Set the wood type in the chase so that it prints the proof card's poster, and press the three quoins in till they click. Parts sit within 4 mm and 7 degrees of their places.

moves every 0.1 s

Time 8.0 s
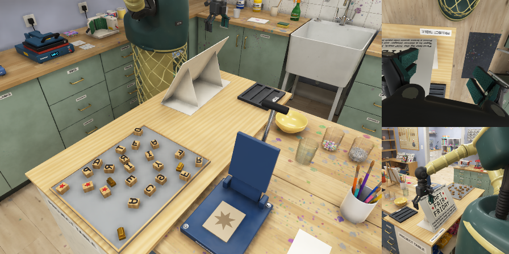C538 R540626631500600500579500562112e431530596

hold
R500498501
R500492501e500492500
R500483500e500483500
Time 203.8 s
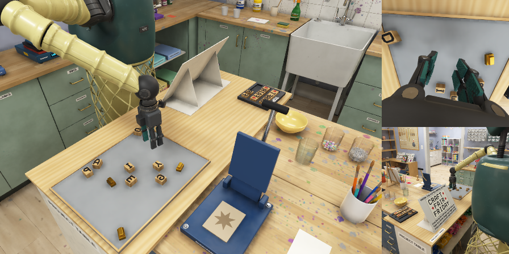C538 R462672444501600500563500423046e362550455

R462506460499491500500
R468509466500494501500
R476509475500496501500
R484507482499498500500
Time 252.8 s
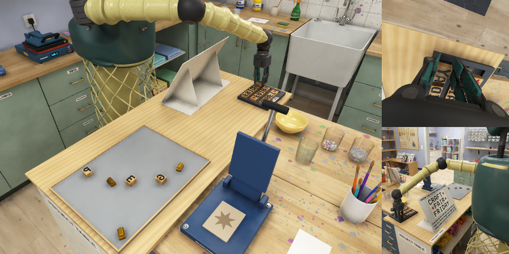C538 R601682584508599493576489436032e502574532

R498503501
R498501503501500501500
R499502501504500505500
R501503499506500507500
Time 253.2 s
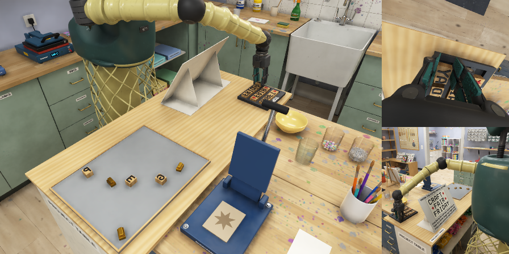C538 R600683584509599492576488436032e502575532

R500504498506500507500
R500504497504500505500
R497502496
R495500494
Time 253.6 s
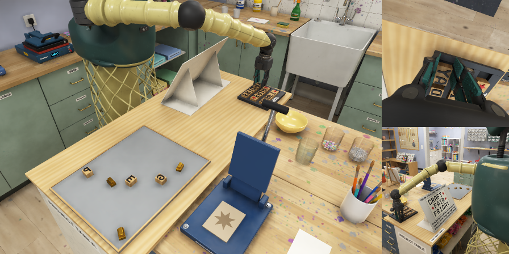C538 R600684583500600500576500435032e502580531

R494499493
R494500493
R496500495
R498500497
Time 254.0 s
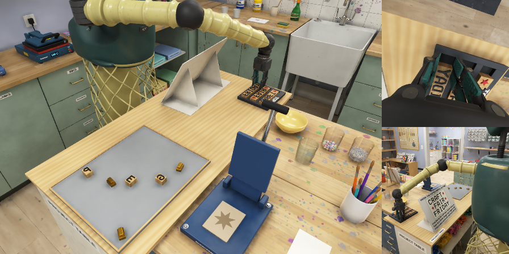C538 R598684580500600500576499435032e500579528

R499501498
R499503499500500501500
hold
hold
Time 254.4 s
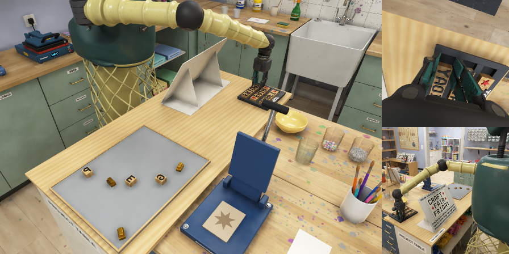C538 R598685580500600500576500435032e500579527

hold
R499500499500500500514
R499499499500500500505
hold
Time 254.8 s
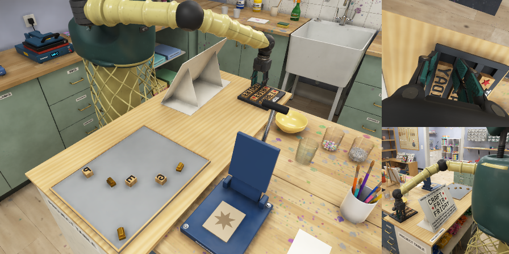C538 R598685580500600500576500435041e500579527

R500497499
R500490500
R500481500
R499476499
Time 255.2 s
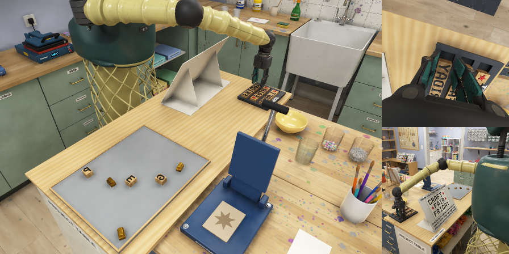C538 R598679579500600500576500435038e500577526

R497476496
R493481488500501500500
R487488478500502500500
R479494463500502500500
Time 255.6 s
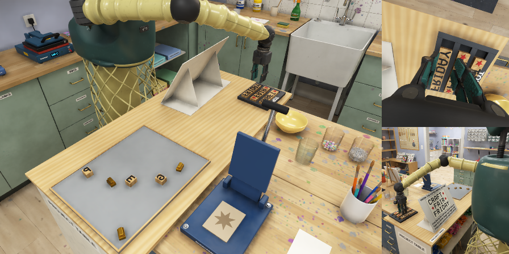C538 R593672572501600500575499434038e496570520

R470498450500503501500
R464499440500504501500
R461499435500504500500
R459500434501504500500e458486450
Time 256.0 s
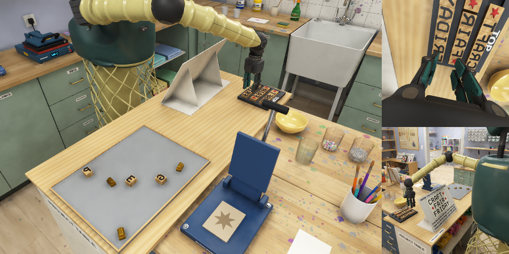C538 R577672546501600500571499430038e482564499

R459500433500504501500
R459499433500504501500
R459500433500504501500
R460499433500504501500
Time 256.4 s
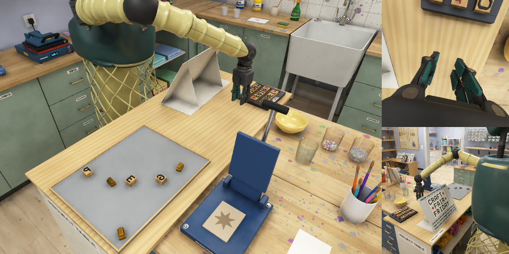C538 R561672520501600500567499426038e461559480

R459500434500505501500
R459500434500504501500
R460500433500504501500
R460499433500504501500
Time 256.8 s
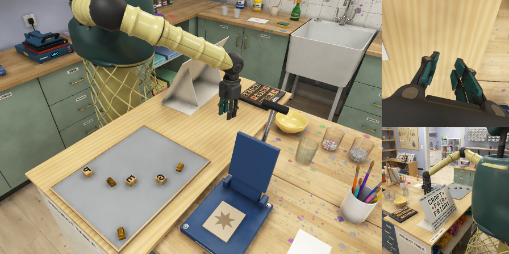C538 R543672491500600500562500422038e439558465

R460499434500504500500
R460500434499504500500
R460500434499505501500
R460500434500505501500
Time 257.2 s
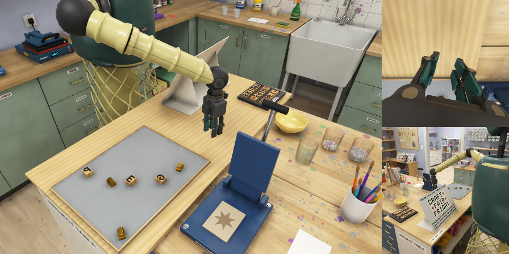C538 R522672457500600500556500417038e417559457

R460500435500504500500
R460499434499504500500
R460499434499504500500
R460499434500504501500
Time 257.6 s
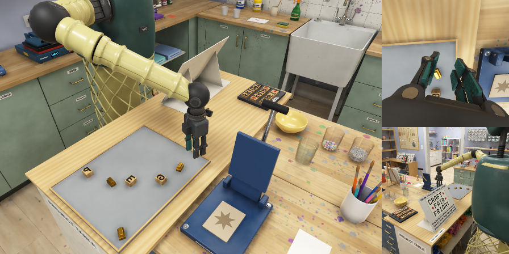C538 R504671428500600500551500414038e399562452

R460500435500504501500
R460500435499504500500
R460499435499504500500
R460499439499504500500
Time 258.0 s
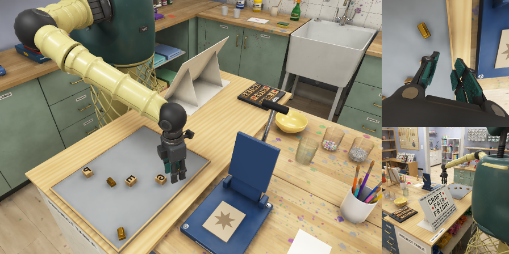C538 R485671399500600501546500411038e387567450

R461500442499504500500
R463499447499503500500
R466499452499503501500
R469501457499503501500
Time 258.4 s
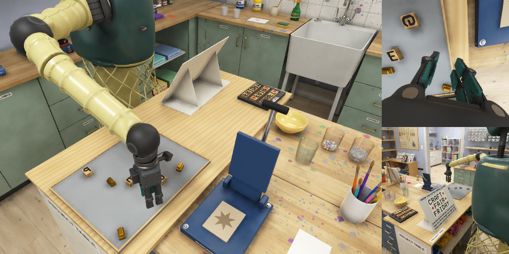C538 R468672376500600501541501409038e382572449

R473502462499502500500
R476505468499502500500
R478508473
R481509479
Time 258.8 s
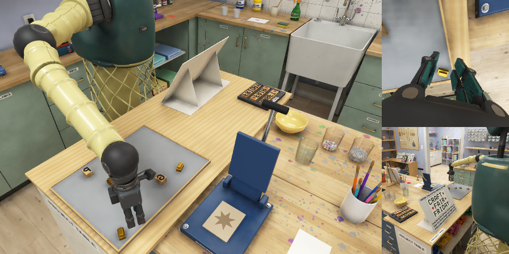C538 R458674363500600501539501408038e383577449

R484507485499501500500
R488505492
R492503496
R496501499
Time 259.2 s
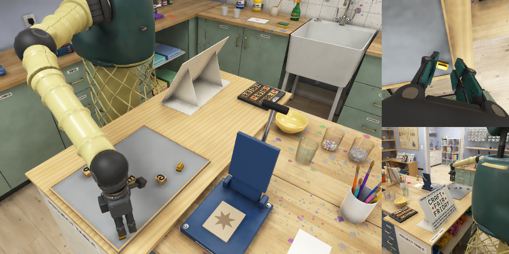C538 R452677358500600500538500408038e382580449

R499501500
hold
hold
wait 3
R501498502
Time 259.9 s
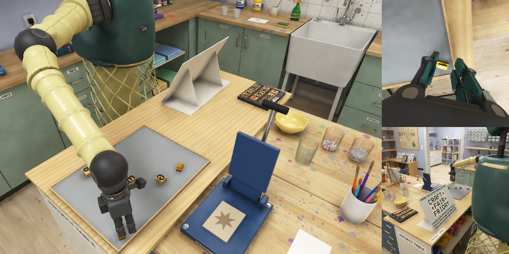C538 R452677358500600500538500408038e382580449

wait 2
R500499501
hold
R500500501
R499504501
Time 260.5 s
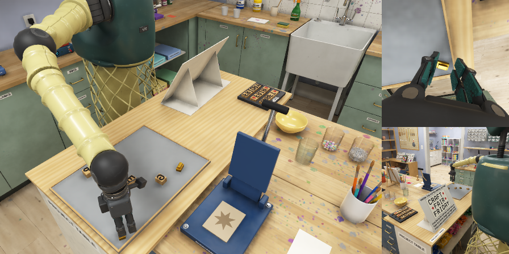C538 R452677359500600500538500408038e382580449

R498509502
R499513501
R500513501
R501509501
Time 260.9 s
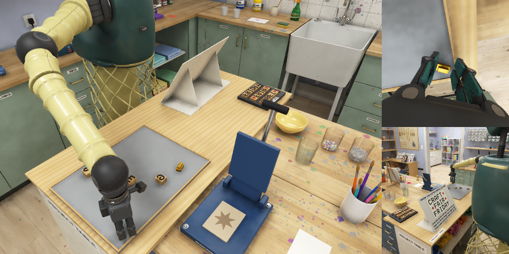C538 R452683359500600500538500408038e383583449

R500505501500500501478
hold
hold
hold
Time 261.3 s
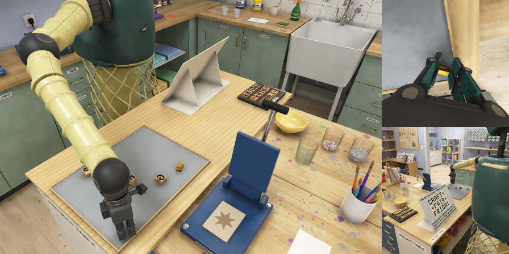C538 R452684359499600500538500408025e384584449

R500497501
R500488501
R501479501
R501474502
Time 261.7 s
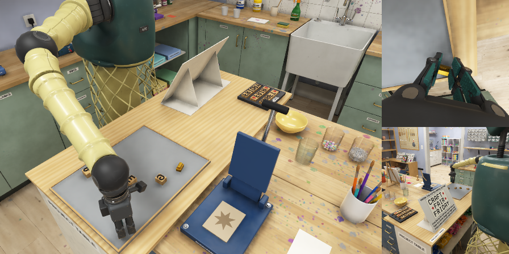C538 R452680359500600500538500408025e382581449

R502473504
R505478509500499500500
R509483514
R512491519500499500500
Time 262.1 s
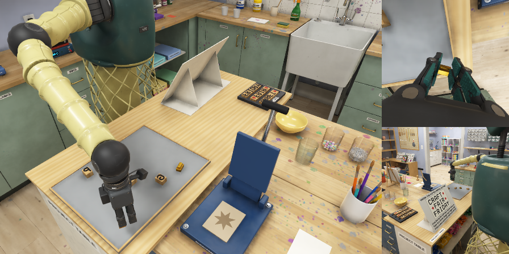C538 R454671362500600500539500408025e379576449

R515496525500499500500
R519498530500498500500
R523498535500497500500
R526499542500497500500
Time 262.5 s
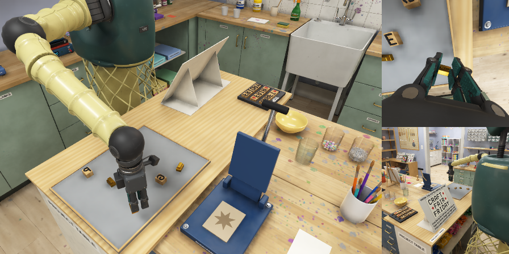C538 R462670375500600499542499409025e376572449

R529499547501497500500
R533499552501497500500
R536499557501497500500
R539499561501496500500
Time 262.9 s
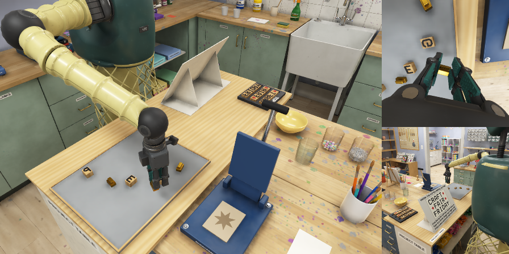C538 R476670397500600499546500411025e378567450

R541499564500496500500
R542499566500496500500
R542499566501496500500
R542499566501496500500
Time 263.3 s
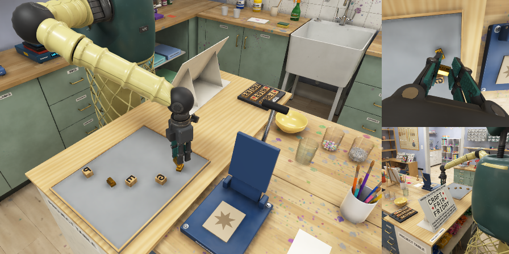C538 R493670422500600499551499414025e389562451

R542499565501496500500
R542499565501496500500
R542499565500496499500
R542500566500496499500
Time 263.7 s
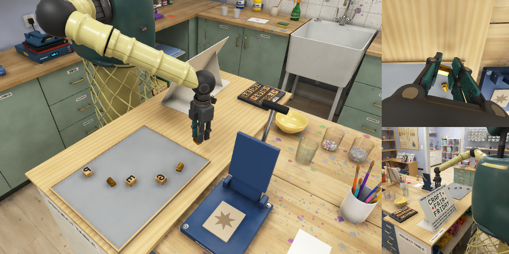C538 R514670454500600499557500418025e406558454

R542500565501496500500
R542500565501496500500
R542499565500496500500
R541499565500496500500
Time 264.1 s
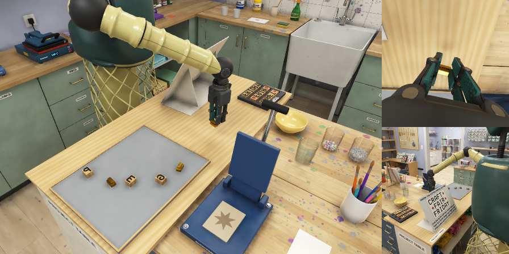C538 R530670479499600500561500421025e428557461

R542499565500496499500
R542500565500496499500
R542500565500496500500
R541500565500496500500
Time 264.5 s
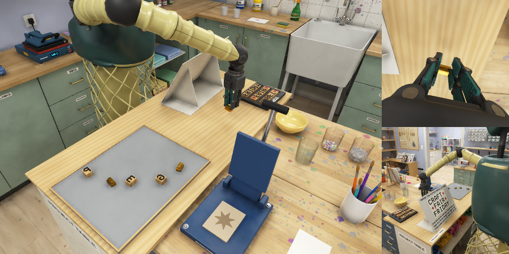C538 R552670511499600500566500425025e452557474

R541499565500496499500
R541499565500496499500
R541500564500496499500
R542500565500496499500
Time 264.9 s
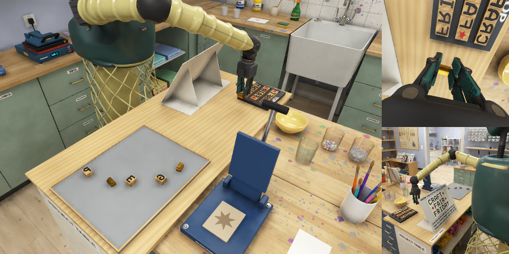C538 R570670539499600500571500429025e474561491

R543499565500496499500
R543500564500496499500
R542503562500497499500
R538507554500498499500
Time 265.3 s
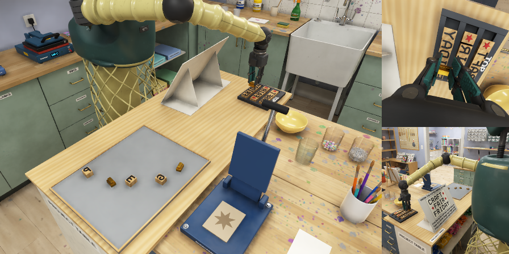C538 R587671564499600500574500433025e492568514

R531510543500498499500
R518507524
hold
hold
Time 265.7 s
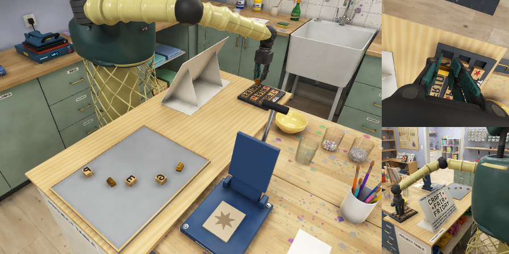C538 R598674580500600500576500435025e499574526

hold
hold
hold
R500500500
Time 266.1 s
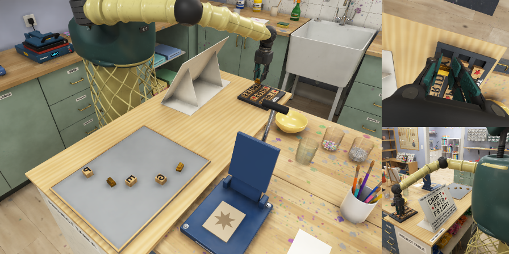C538 R598674580500600500576500435025e499574525

R500500499
hold
hold
hold
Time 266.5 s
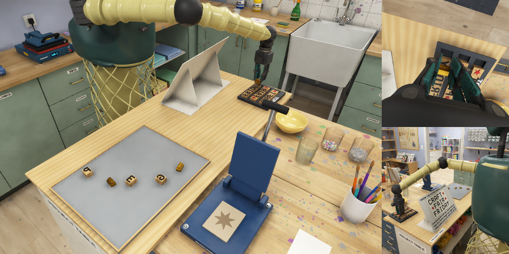C538 R598674579500600500576500435025e499574525

R506503509
R513507517
R513509517
R509508511
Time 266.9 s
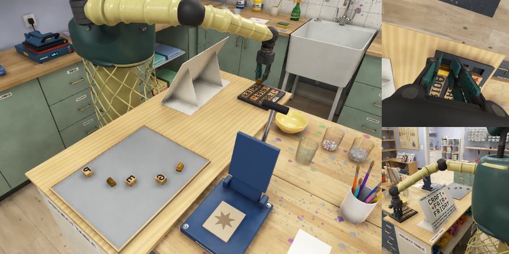C538 R602677585499600500576501435025e502578532

R503508505
R500509501
R501507500
R501503500500499500500
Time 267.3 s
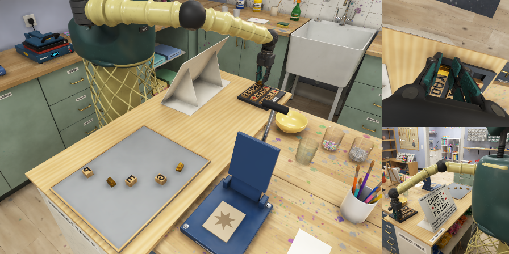C538 R603681586500600500576500435025e503581534

hold
R499500500
R499500500
hold
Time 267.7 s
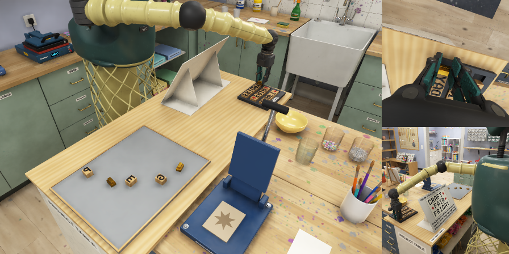C538 R603681586500600500576500435025e503581534

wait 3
R499499500
hold
hold
R500499499
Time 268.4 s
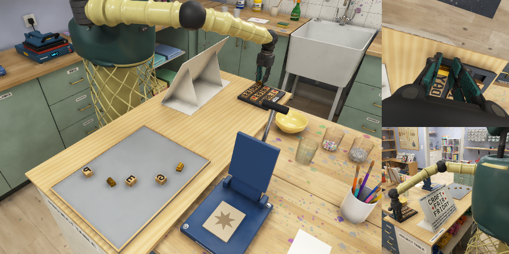C538 R603681586500600500576500435025e503581534

hold
R500499500499500499500
R498499499496500496500
R497499497493501492500
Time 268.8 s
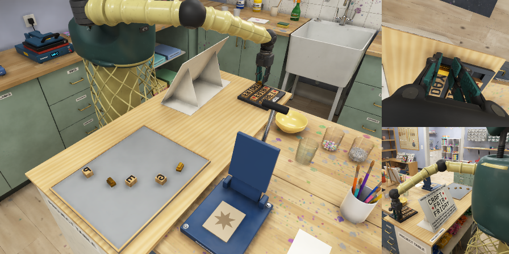C538 R603681585504600496576494435025e503579533

R497501498494501492500e499480501
R498502501496500495500
R497502502
R497502502501500501500
